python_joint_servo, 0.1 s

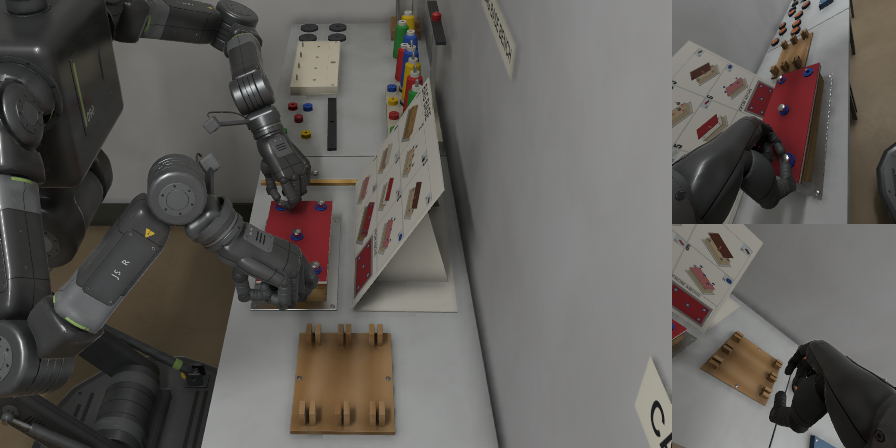R joints 16 47 11 125 49 -99 18, 407 -371 193, 0 0 -100, 100 0 0, 15, tips 18 26 107, 17 68 108, 6 43 74, -10 40 66, -21 39 60. L joints 62 44 -84 123 45 -56 33, 368 54 63, 0 0 -100, -62 78 0, 4, tips 18 -32 106, 18 -59 107, 6 -44 73, -10 -40 65, -21 -39 58. Torso joints 313. Base. Camera 525 -1117 862, -4 81 -58, 100 3 -2
right.servo_j([0.282, 0.823, 0.198, 2.181, 0.847, -1.734, 0.317])
right.gripper.move(0.015)
right.move_thumb(0.018, 0.026, 0.107)
right.move_index(0.017, 0.068, 0.108)
right.move_middle(0.006, 0.043, 0.074)
right.move_ring(-0.010, 0.040, 0.066)
right.move_little(-0.021, 0.039, 0.060)
left.servo_j([1.086, 0.772, -1.473, 2.151, 0.793, -0.984, 0.568])
left.gripper.move(0.004)
left.move_thumb(0.018, -0.032, 0.106)
left.move_index(0.018, -0.059, 0.107)
left.move_middle(0.006, -0.044, 0.073)
left.move_ring(-0.010, -0.040, 0.065)
left.move_little(-0.021, -0.039, 0.058)
torso.move(0.313)
base.move(0.000, 0.000, 0.000)

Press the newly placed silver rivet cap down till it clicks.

right.move_middle(0.006, 0.044, 0.074)
right.move_little(-0.021, 0.040, 0.059)
left.servo_j([1.088, 0.774, -1.472, 2.155, 0.795, -0.986, 0.568])
left.gripper.move(0.000)
left.move_thumb(0.018, -0.038, 0.104)
left.move_index(0.019, -0.053, 0.105)
left.move_middle(0.006, -0.044, 0.070)
left.move_ring(-0.010, -0.040, 0.062)
left.move_little(-0.020, -0.039, 0.056)
